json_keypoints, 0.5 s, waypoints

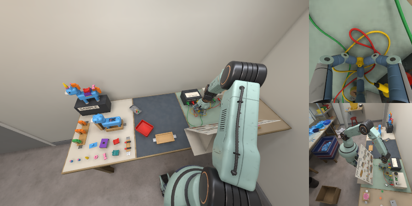R 469 -278 1, 0 0 -100, 100 3 0, 18, tips 0 -18 132, 14 8 131, -14 8 132. Base. Camera 44 196 748, 61 -11 -78, -18 -98 0
{"arm": {"points": [469.0, -278.0, 121.4, 450.0, -279.0, 1.5, 487.5, -277.7, 1.4], "thumb": [0.0, -18.3, 131.9], "index": [14.0, 8.0, 131.2], "middle": [-13.8, 8.0, 131.5]}, "base": [0.0, 0.0, 0.000]}

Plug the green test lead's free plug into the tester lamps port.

{"arm": {"points": [469.2, -278.0, 121.1, 442.1, -279.3, 1.2, 495.7, -277.4, 1.1], "thumb": [0.0, -22.8, 132.8], "index": [22.1, 13.2, 132.4], "middle": [-22.3, 12.5, 132.7]}, "base": [-0.1, 0.0, 0.000]}
